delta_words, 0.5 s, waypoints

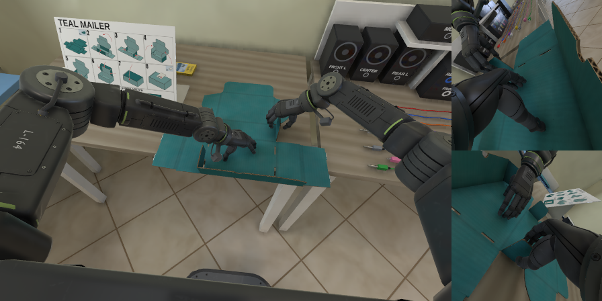R 178 538 471, -7 99 10, -99 -9 12, 31, tips 12 18 104, 17 61 105, 3 61 105, -10 61 102, -24 64 92. L 46 582 384, 3 100 2, -95 3 -32, 81, tips 13 9 103, 17 -90 104, 3 -89 106, -10 -90 102, -24 -88 86. Base. Head 5 55. Camera 1396, 0 82 57, 100 0 0

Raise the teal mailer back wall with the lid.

R right 1 down 1 away 1 tipaway 0 close 13t500506500i500492500m500492500r500488500l501490500 L left 1 down 12 near 1 tipnear 1 tipleft 2t500497500i500500500m499492499r500500500l500500500 B500500500
